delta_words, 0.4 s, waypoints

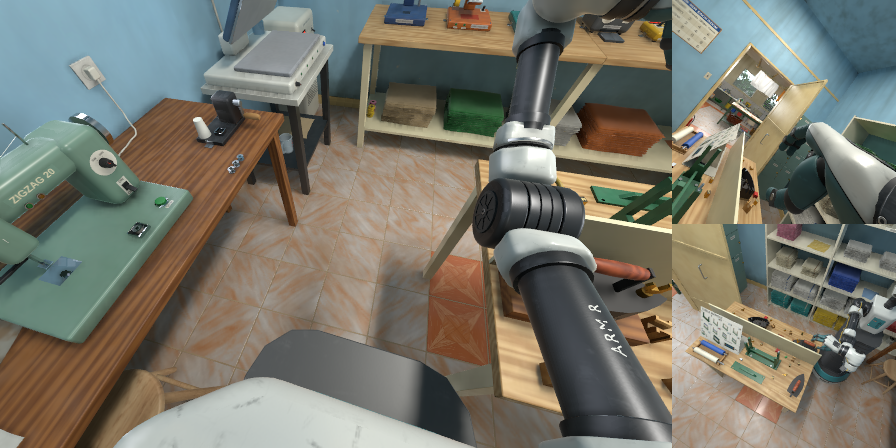R 499 141 361, 65 71 -28, 65 -71 -28, 56, tips 15 11 124, 24 82 125, 6 82 125, -10 40 66, -21 39 60. Base. Head 16 53. Camera 605, -1 81 58, 100 1 0

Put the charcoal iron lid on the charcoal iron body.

R right 0 tipaway 0 close 1t500500500i500500500r500500500l501500500 B577530512 E500500
